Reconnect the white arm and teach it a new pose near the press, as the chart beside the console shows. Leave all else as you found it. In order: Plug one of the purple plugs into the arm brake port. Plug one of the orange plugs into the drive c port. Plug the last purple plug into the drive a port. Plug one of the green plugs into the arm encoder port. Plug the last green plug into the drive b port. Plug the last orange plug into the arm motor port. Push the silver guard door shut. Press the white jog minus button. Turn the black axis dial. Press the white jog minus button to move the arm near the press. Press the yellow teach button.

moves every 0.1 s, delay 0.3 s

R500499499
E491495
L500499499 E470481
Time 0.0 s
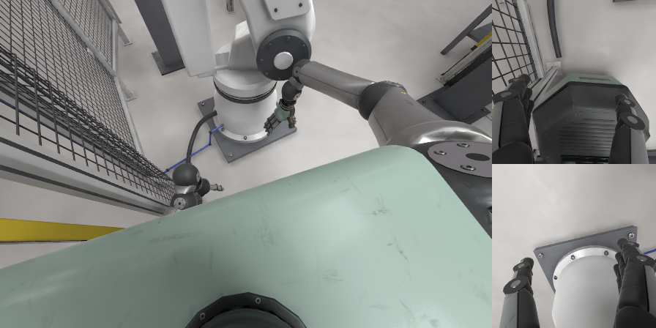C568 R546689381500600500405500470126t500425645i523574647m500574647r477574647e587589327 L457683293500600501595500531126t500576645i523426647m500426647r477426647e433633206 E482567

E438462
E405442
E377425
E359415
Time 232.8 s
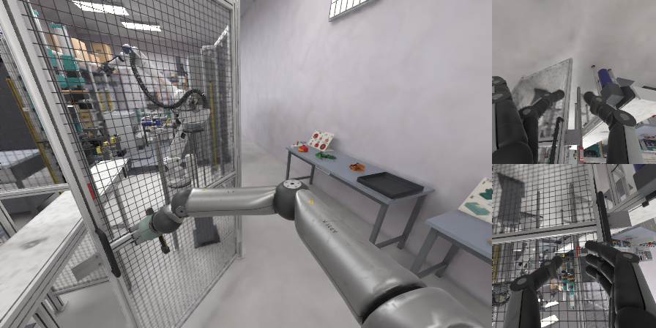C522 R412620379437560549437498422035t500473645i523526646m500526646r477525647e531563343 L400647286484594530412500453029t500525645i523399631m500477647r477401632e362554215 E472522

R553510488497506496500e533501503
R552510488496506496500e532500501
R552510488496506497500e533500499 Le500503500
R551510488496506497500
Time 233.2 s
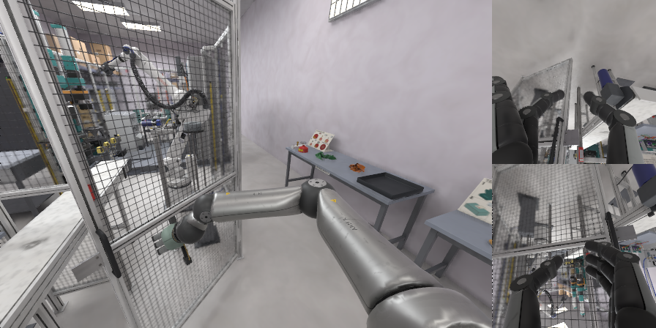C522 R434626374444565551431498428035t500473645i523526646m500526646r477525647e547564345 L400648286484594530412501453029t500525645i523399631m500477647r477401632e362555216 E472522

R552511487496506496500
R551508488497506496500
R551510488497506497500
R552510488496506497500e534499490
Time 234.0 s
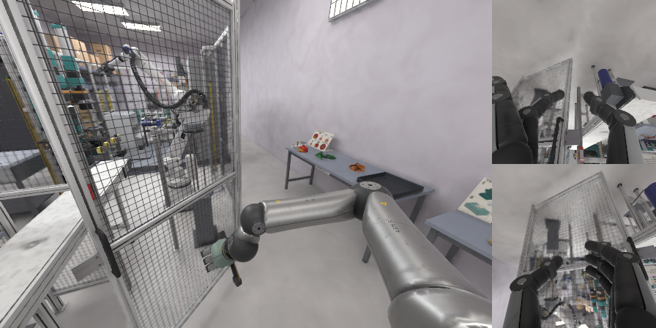C522 R479634364460575552419498441035t500473645i523526646m500526646r477525647e578563341 L400648286484594530412500453029t500525645i523399631m500477647r477401632e362555215 E472522

R547509489496506497500
R543508490497505497500
R533507491498504497500
R521504494499503498500
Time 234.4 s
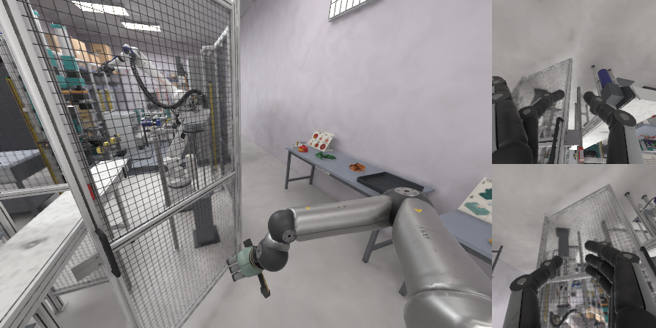C522 R501639359468580551415498448035t500473645i523526646m500526646r477525647e594564334 L399647286484594530412500453029t500525645i523399631m500477647r477401632e362555216 E472522

R510502497
hold
R500499499
hold
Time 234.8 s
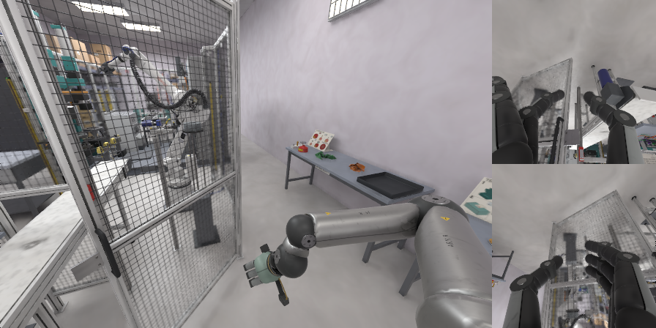C522 R513641356473582551412500453035t500473645i523526646m500526646r477525647e604565328 L399647286484594530412500453029t500525645i523399631m500477647r477401632e362555216 E472522

hold
hold
R500499498
hold
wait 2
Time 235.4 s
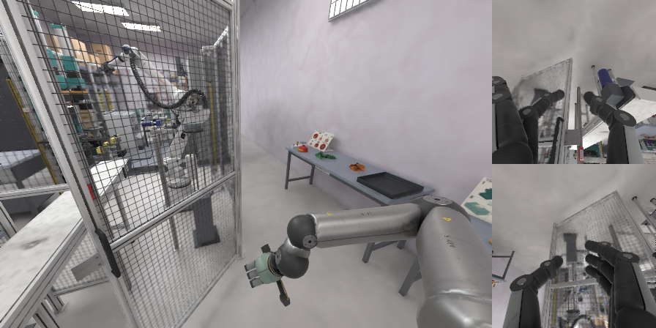C522 R513641356473582551412500453035t500473645i523526646m500526646r477525647e605565327 L399647286484594530412500453029t500525645i523399631m500477647r477401632e362555216 E472522

B501499501
B504495505
B509488512
B515482518
B520477523
B524471528
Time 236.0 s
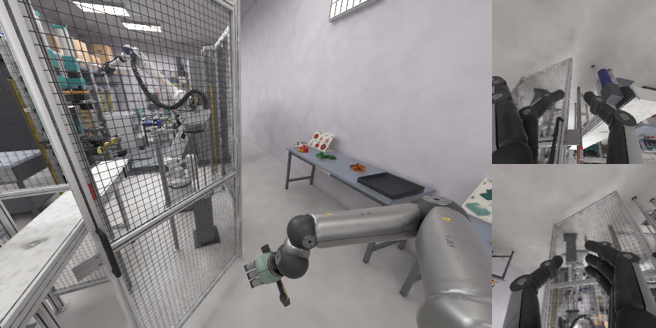C522 R513641356473582551412500453035t500473645i523526646m500526646r477525647e605565328 L399647286484594531412500453029t500525645i523399631m500477647r477401632e362555217 E472522

B528466534
B533461539
B536459542
B539455547
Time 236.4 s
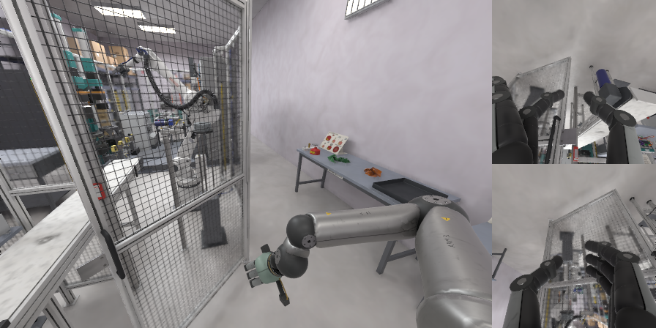C522 R513642357473582551412500453035t500473645i523526646m500526646r477525647e605565328 L399647287484594530412500453029t500525645i523399631m500477647r477401632e362555217 E472522

B542452550
B544449552
B546447554
B547446555
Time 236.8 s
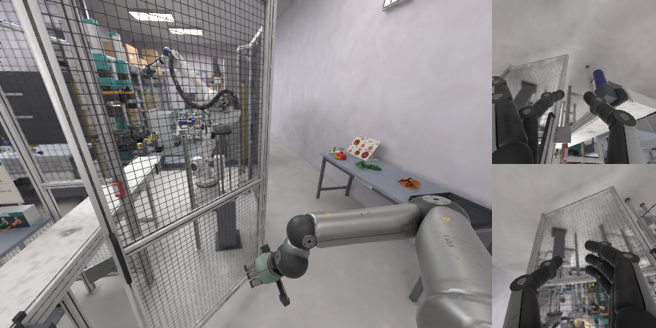C522 R513641356473582551412500453035t500473645i523526646m500526646r477525647e604565328 L399647286484594530412500453029t500525645i523399631m500477647r477401632e362555216 E472522

B547447555
B548446556
B547447555
B544450551
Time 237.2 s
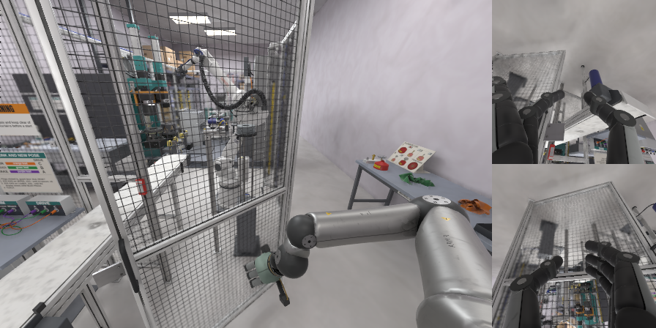C522 R513642356473582551412500453035t500473645i523526646m500526646r477525647e604565328 L399647286484594530412500453029t500525645i523399631m500477647r477401632e361555216 E472522

R499498497500500500500 B543451551
B539455547
B537458544
B533461539
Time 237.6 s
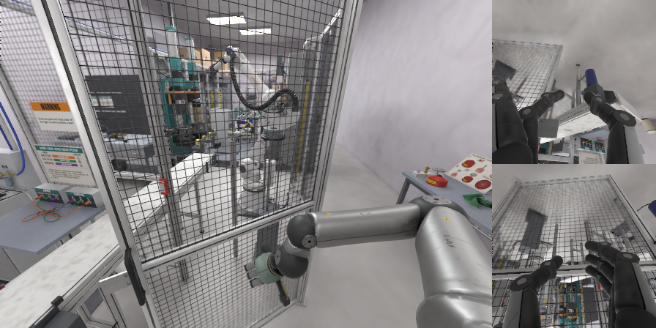C522 R513642356473582551412500453035t500473645i523526646m500526646r477525647e604565327 L399647286484594530412500453029t500525645i523399631m500477647r477401632e361555216 E472522

B529465535
B525470530
B521475525
B515482519
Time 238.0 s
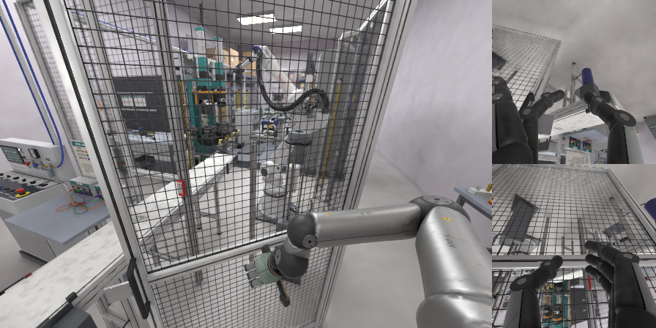C523 R513641356473582550412500453035t500473645i523526646m500526646r477525647e604565327 L399647286484594530412500453029t500525645i523399631m500477647r477401632e361555215 E472522

B510488513
B505493507
hold
hold
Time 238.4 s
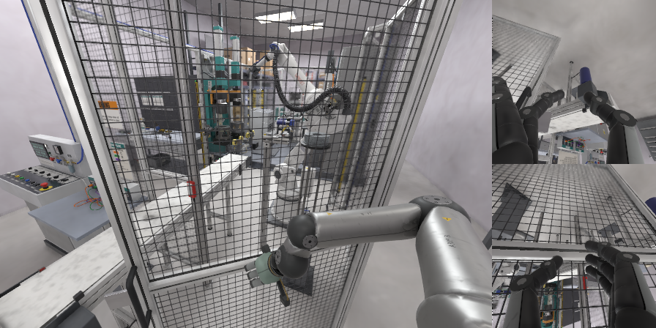C523 R513642355473582550412500453035t500473645i523526646m500526646r477525647e604565326 L399647285484594530412500453029t500525645i523399631m500477647r477401632e361555214 E472522

hold
hold
hold
hold
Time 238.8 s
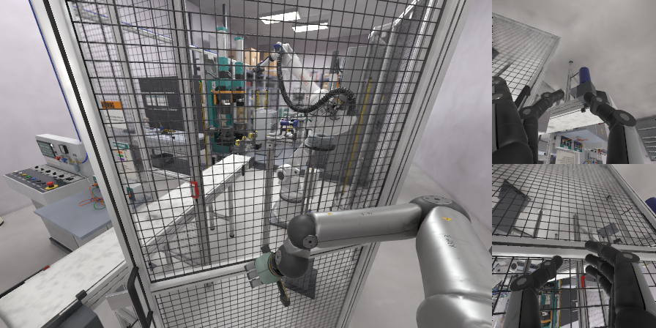C522 R513641356473582550412500453035t500473645i523526646m500526646r477525647e605565327 L399647286484594530412500453029t500525645i523399631m500477647r477401632e362555216 E472522

hold
hold
R500505500502502501500
R498514504504504502500
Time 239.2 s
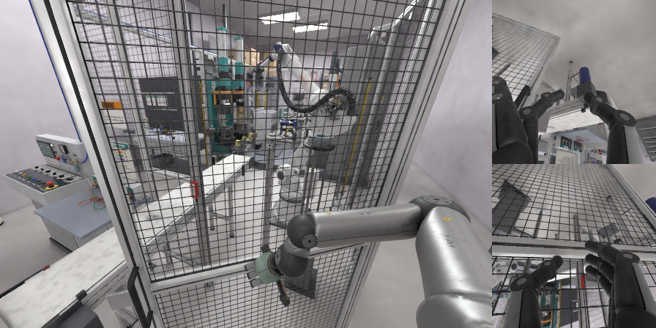C522 R513642356473582550412500453035t500473645i523526646m500526646r477525647e605565327 L399647286484594530412500453029t500525645i523399631m500477647r477401632e362555216 E472522

R496525508507508503500
R495532512510510504500
R495532517510510504500
R495524522510508504500
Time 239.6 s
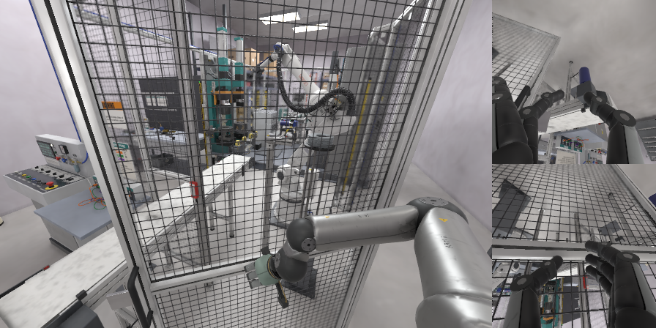C522 R513644357473580553410500456035t500473645i523526646m500526646r477525647e604566328 L399647286484594530412500453029t500525645i523399631m500477647r477401632e362555216 E472522

R494511531509506503500e492507504
R494505536506504502500
R492501538506502502500
R493500536506501502500
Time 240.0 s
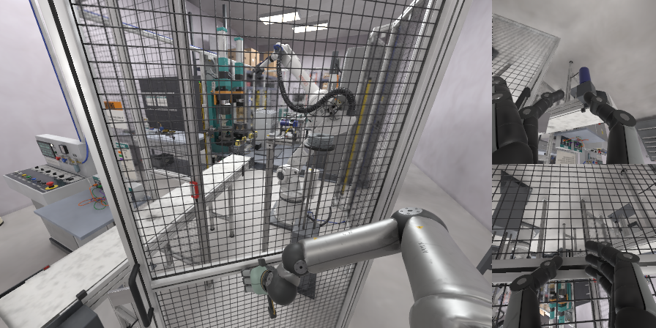C522 R510657364477570567405500468035t500473645i523526646m500526646r477525646e600575330 L399647286484594530412500453029t500525645i523399631m500477647r477401632e362555216 E472522

R494499535506501502500
R495499535506502502500
R496499539506502502500e484499509
R496499545507502502500
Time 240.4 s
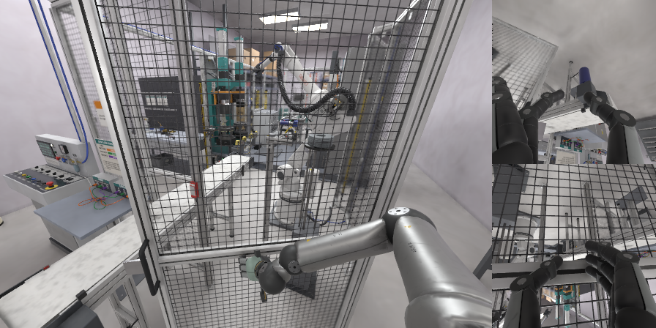C522 R507658379479563574404500472035t500473645i523526646m500526646r477525647e597576332 L399647286484594530412500453029t500525645i523399631m500477647r477401632e362555216 E472522

R497498550508502502500
R498498551507502502500
R500499546506501502500
R502499540505501502500t500498501
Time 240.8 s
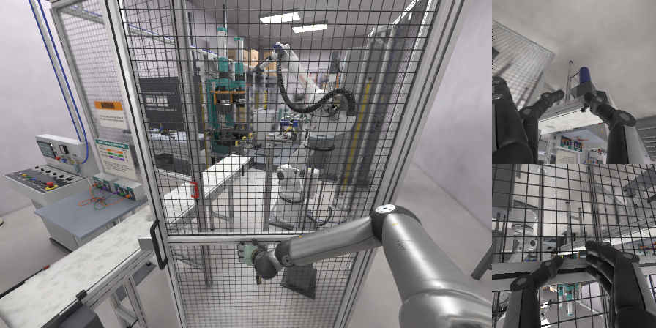C522 R505659397480556580403500475034t500474644i523526646m500526646r477526647e591576336 L399647286484594530412500453029t500525645i523399631m500477647r477401632e362555216 E472522

R504500535504501501500t500499501e484502506
R505499534504501501500
R505498534504501501500
R505500531503501501500
